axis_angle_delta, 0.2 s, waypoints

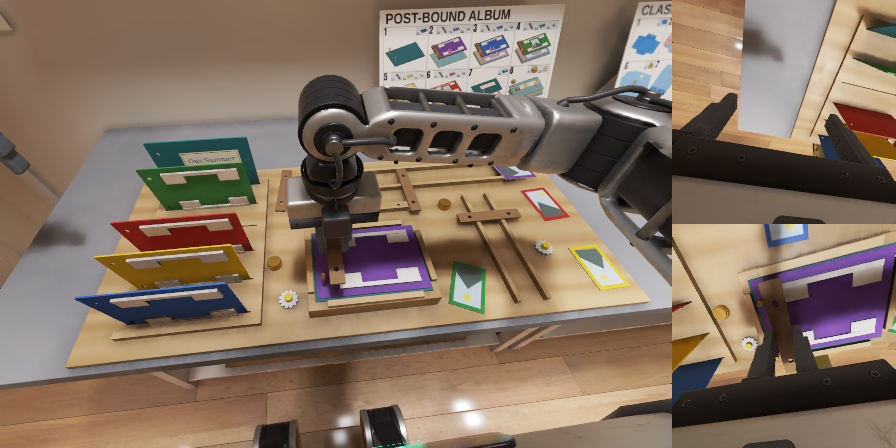R 359 -36 103, 1 -1 -100, -1 -100 1, 21. L 464 434 215, 0 0 -100, -1 -100 0, 110. Base. Head -7 52. Camera 115 -9 464, 61 -8 -79, -12 -99 0

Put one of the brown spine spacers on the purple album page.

right position: 0.0 1.2 -0.1; rotation: 0.12 0.99 0.00 1.5; gripper: 0.0
base: 0.0 0.0 0.0
